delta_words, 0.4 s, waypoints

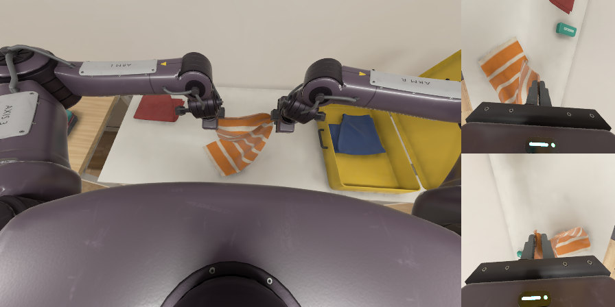R 179 492 360, 2 88 47, -5 47 -88, 13. L -64 492 373, 2 88 47, 5 -47 88, 3. Base. Head 3 66. Camera 846, 0 91 40, 100 0 0

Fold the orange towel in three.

R left 2 away 1 tipaway 0 close 6 L left 2 away 1 tipaway 0 close 3 B497479500
